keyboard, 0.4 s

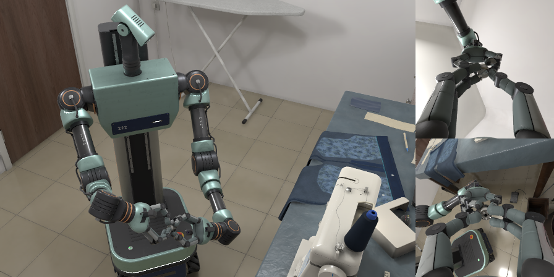R -122 1022 936, 74 63 23, -9 43 -90, 10, tips 0 -14 129, 12 12 130, -12 15 130. L -105 1038 940, -73 -53 -43, 7 57 -82, 12, tips 0 15 145, 12 -15 146, -12 -14 146. Camera 1131, 0 59 81, 100 0 0

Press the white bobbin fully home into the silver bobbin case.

R> d3 f3 w1 i6 q6 l3 x10 L> x12
